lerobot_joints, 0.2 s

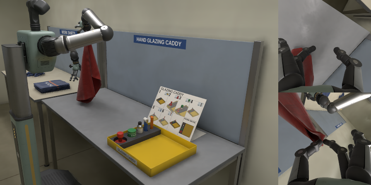R joints 103 34 -62 120 -55 -2 71, 482 107 672, 35 84 -42, -59 55 59, 0, tips 0 -14 144, 23 78 145, 0 3 146, -23 78 145. L joints 102 62 -122 100 -59 -4 -35, 539 401 202, 17 0 -99, 93 33 16, 50, tips 0 35 145, 23 -101 131, 0 -33 147, -23 -101 131. Torso joints 900. Base. Camera -455 -1751 772, 61 74 -30, 77 -63 1
{"right_j1.pos": 103.3, "right_j2.pos": 34.1, "right_j3.pos": -62.4, "right_j4.pos": 120.0, "right_j5.pos": -54.9, "right_j6.pos": -1.7, "right_j7.pos": 71.0, "right_grip.pos": 0, "right_thumb_x.pos": 0.0, "right_thumb_y.pos": -13.9, "right_thumb_z.pos": 143.8, "right_index_x.pos": 23.0, "right_index_y.pos": 77.6, "right_index_z.pos": 145.0, "right_middle_x.pos": 0.0, "right_middle_y.pos": 2.9, "right_middle_z.pos": 146.0, "right_ring_x.pos": -23.0, "right_ring_y.pos": 77.6, "right_ring_z.pos": 145.3, "left_j1.pos": 101.5, "left_j2.pos": 62.3, "left_j3.pos": -122.1, "left_j4.pos": 99.6, "left_j5.pos": -59.5, "left_j6.pos": -4.2, "left_j7.pos": -34.5, "left_grip.pos": 40, "left_thumb_x.pos": 0.0, "left_thumb_y.pos": 35.1, "left_thumb_z.pos": 144.9, "left_index_x.pos": 23.0, "left_index_y.pos": -100.6, "left_index_z.pos": 131.0, "left_middle_x.pos": 0.0, "left_middle_y.pos": -32.6, "left_middle_z.pos": 146.9, "left_ring_x.pos": -23.0, "left_ring_y.pos": -100.6, "left_ring_z.pos": 131.0, "t1.pos": 900.4, "forward.pos": 0.0, "left.pos": 0.0, "turn_left.pos": 0.0}

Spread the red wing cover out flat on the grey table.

{"right_j1.pos": 101.0, "right_j2.pos": 39.8, "right_j3.pos": -63.7, "right_j4.pos": 124.6, "right_j5.pos": -55.6, "right_j6.pos": -3.3, "right_j7.pos": 64.3, "right_grip.pos": 0, "right_thumb_x.pos": 0.0, "right_thumb_y.pos": 11.2, "right_thumb_z.pos": 130.5, "right_index_x.pos": 23.0, "right_index_y.pos": 78.4, "right_index_z.pos": 145.0, "right_middle_x.pos": 0.0, "right_middle_y.pos": -32.8, "right_middle_z.pos": 118.5, "right_ring_x.pos": -23.0, "right_ring_y.pos": 77.9, "right_ring_z.pos": 145.1, "left_j1.pos": 101.5, "left_j2.pos": 62.3, "left_j3.pos": -122.1, "left_j4.pos": 99.6, "left_j5.pos": -59.4, "left_j6.pos": -4.2, "left_j7.pos": -34.6, "left_grip.pos": 40, "left_thumb_x.pos": 0.0, "left_thumb_y.pos": 34.6, "left_thumb_z.pos": 144.8, "left_index_x.pos": 23.0, "left_index_y.pos": -103.5, "left_index_z.pos": 128.1, "left_middle_x.pos": 0.0, "left_middle_y.pos": -33.0, "left_middle_z.pos": 147.0, "left_ring_x.pos": -23.0, "left_ring_y.pos": -103.5, "left_ring_z.pos": 128.1, "t1.pos": 900.5, "forward.pos": 0.1, "left.pos": -0.1, "turn_left.pos": 0.0}
